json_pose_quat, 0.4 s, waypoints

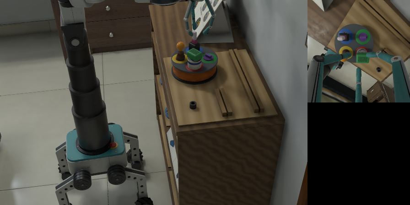R 493 -146 225, -2 -3 -100, 7 -100 3, 48, tips 0 -31 200, 27 16 200, -26 15 199. Base. Camera 112 -1674 1174, 9 76 -64, 99 -16 -5
{"arm": {"position": [0.493, -0.146, 0.225], "rotation": [0.014, 0.999, 0.036, -0.013], "gripper": 0.048, "thumb": [0.000, -0.031, 0.200], "index": [0.027, 0.016, 0.200], "middle": [-0.026, 0.015, 0.199]}, "base": [0.000, 0.000, 0.000]}

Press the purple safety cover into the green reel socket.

{"arm": {"position": [0.488, -0.148, 0.256], "rotation": [0.002, 0.999, 0.035, 0.002], "thumb": [0.000, -0.030, 0.200], "middle": [-0.025, 0.015, 0.199]}, "base": [0.000, 0.001, 0.000]}
